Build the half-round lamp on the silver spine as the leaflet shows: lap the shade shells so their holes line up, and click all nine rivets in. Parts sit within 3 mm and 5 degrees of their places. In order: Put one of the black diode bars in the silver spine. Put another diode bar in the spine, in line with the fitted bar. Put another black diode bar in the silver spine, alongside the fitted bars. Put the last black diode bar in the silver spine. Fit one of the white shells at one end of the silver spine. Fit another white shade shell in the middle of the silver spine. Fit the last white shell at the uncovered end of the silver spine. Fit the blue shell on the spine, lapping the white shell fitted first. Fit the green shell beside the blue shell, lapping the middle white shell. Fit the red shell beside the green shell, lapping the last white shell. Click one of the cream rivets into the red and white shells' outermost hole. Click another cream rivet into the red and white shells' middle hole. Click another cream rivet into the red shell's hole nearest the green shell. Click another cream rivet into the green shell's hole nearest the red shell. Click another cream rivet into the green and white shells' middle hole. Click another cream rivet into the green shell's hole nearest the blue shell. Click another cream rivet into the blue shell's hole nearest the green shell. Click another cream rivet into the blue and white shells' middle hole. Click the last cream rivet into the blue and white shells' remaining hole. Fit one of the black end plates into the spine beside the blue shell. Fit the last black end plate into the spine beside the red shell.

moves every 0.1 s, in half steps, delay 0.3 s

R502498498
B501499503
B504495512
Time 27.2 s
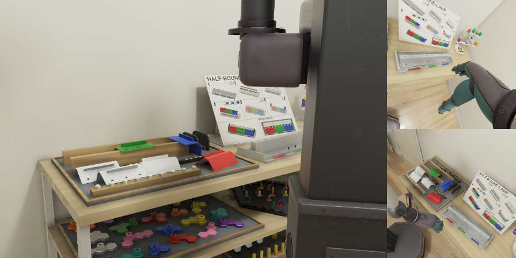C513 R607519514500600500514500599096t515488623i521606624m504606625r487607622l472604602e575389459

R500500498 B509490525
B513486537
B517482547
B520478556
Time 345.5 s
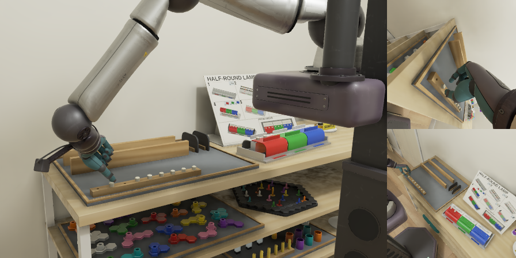C513 R447577463541586531446495584010t515529625i515565625m507544574r490540566l478539560e495460444

R515494508463498545500
R515496504470500537500
R510498500480500524500
R508498499
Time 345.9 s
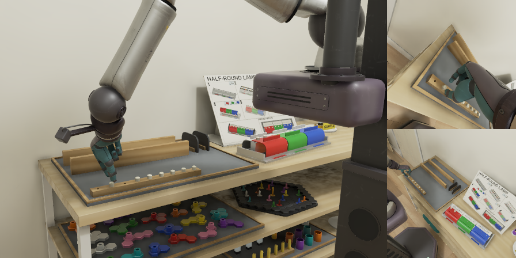C513 R448577464514598512446498584010t515529625i515565625m507544574r490540566l478539560e499447447

hold
hold
hold
hold
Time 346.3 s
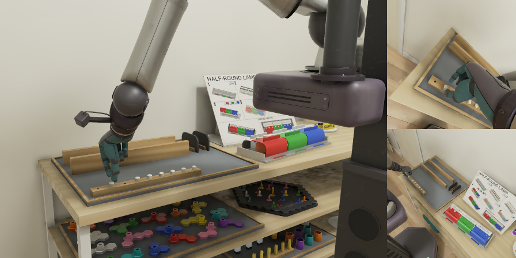C513 R449577464501600501446500584010t515529625i515565625m507544574r490540566l478539560e501444447

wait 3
R502508500
R500518498
R500526498
R502526500
R502518500
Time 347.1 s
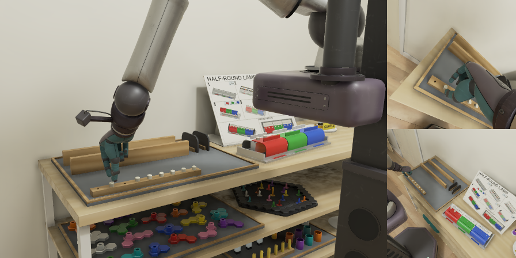C513 R449577464500600500446500584010t515529625i515565625m507544574r490540566l478539560e501444447

R502508500
hold
hold
hold
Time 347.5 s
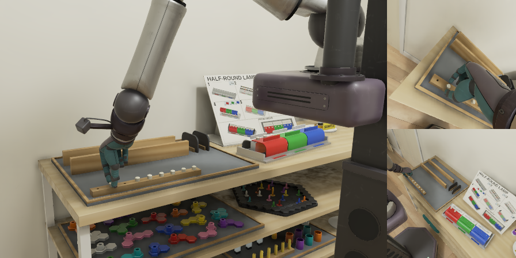C513 R448581464501600500446500584010t515529625i515565625m507544574r490540566l478539560e499448447

Rt500506500i500496501
hold
Rt500506500i500495500
Rt500505500i501493500
Rt500505500i501493500
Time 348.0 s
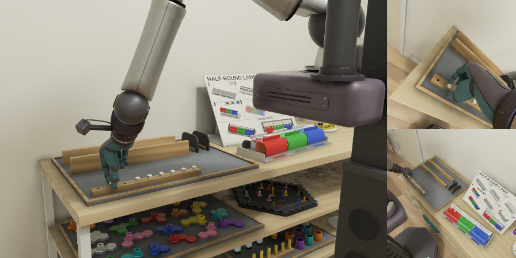C513 R448581464500600500446500584009t515530625i515564625m507544574r490540566l478539560e499448446

Rt500503499i500496499
Rt501507497i501493497m500500498r500500499l501500499
Rt501509496i502492496m500500497r500500497l501500497
Rt501510497i502491497m500500497
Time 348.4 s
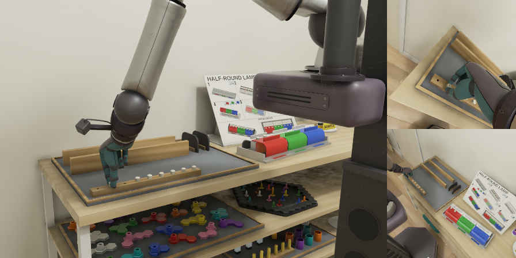C513 R448581464500600500446500584002t515535625i516559627m507544574r490540566l478539560e499448446

Rm500500497r500500497
Rm500500497r500500497l500500498
hold
Ri501490497m500500497r500500497l500500498
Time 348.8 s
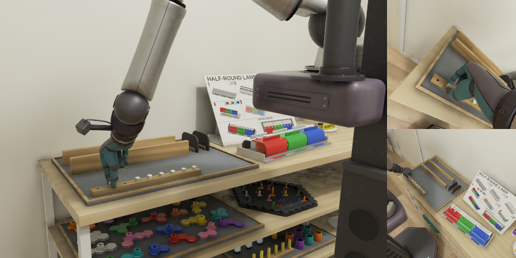C513 R448581464500600500446500584001t515535624i516559626m507544572r490540563l479539557e499448446

Rm500500497l500501498
hold
Rm500500497r500501498l500501498
hold
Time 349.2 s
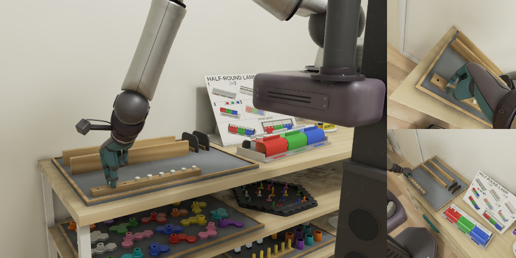C513 R448581464500600500446500584001t515536625i516559626m507544568r490540560l479540555e499448446

hold
R504500499r499502499
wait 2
R504476499e510482496
R504446501e520460501
R509410507
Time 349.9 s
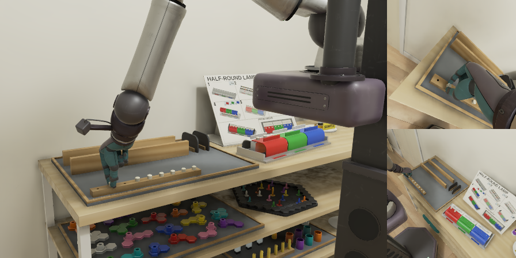C513 R448581464500600500446500584001t515536625i516559626m507544564r490542557l478541552e499448446

R523390516
R551402540
R579428562500498500500
R603460580
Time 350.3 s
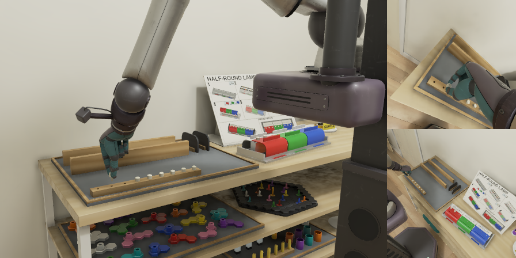C513 R449572464500600500446500584001t515536624i516559626m507544564r490542557l478541552e502442447

R612480587500496500500
R619492592
R621498593500496500500
R621500593
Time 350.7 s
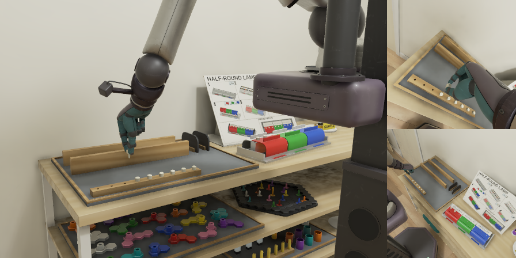C513 R461561474500600501445499584001t515536624i516559626m507544564r490542557l478541552e511429451

R621500592
R619498592498496500500
R618498590
R618500590500496500500
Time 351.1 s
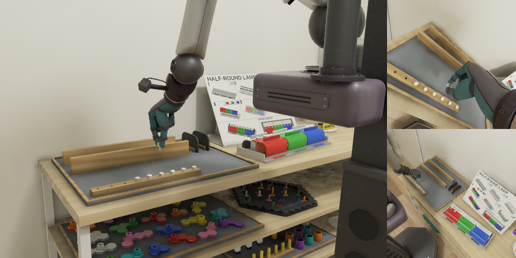C513 R480561489500600501444499583001t515536624i516559626m507544564r490542557l478541552e516424460

R618500590500496500500
R618498590500496500500
R619498592500496500500
R621498592500496500500
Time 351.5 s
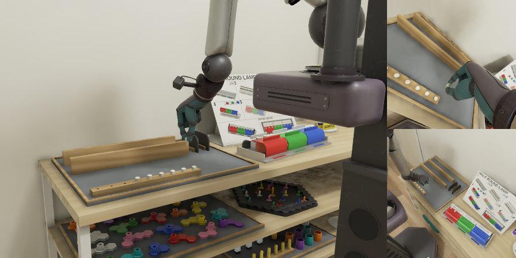C513 R499561504500600500442500582001t515536624i516559626m507544564r490542557l478541552e523422477

R621498592500496500500
R621498592500496500500
R621500592500496500500
R621500593500496500500
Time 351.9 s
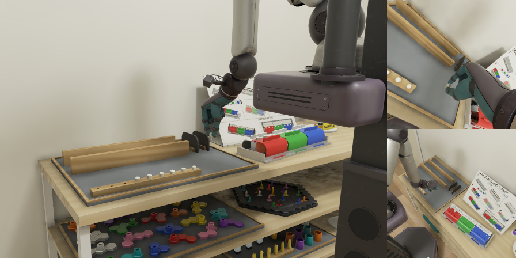C513 R517561519500600500441500581001t515536624i516559626m507544564r490542557l478541552e536422495

R621500593500496500500
R621498593
R619498592500496500500
R619498592500496500500
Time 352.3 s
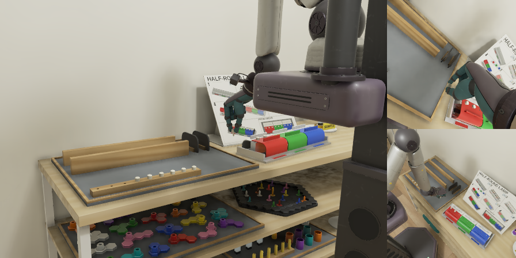C513 R539561536500600500439500579001t515536624i516559626m507544564r490542557l478541552e559422509

R619500592500496500500
R618504588
R611508581500496500500
R581516560
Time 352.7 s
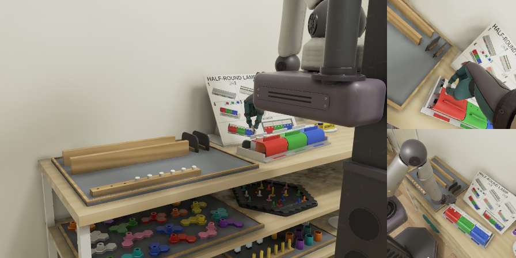C513 R557561551500600500437500578001t515536624i516559626m507544564r490542557l478541552e580423514

R548522535t502509498
R523528516
R512528508502500500500
R507520503
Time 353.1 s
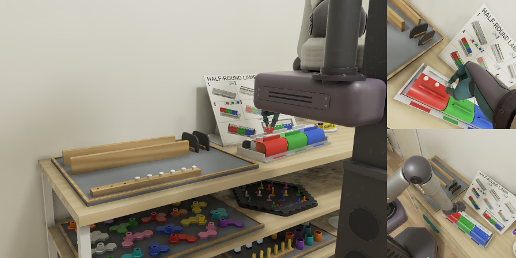C513 R571563562500600500436500577001t515536624i516559626m507544564r490542557l478541552e593427516

hold
hold
hold
hold
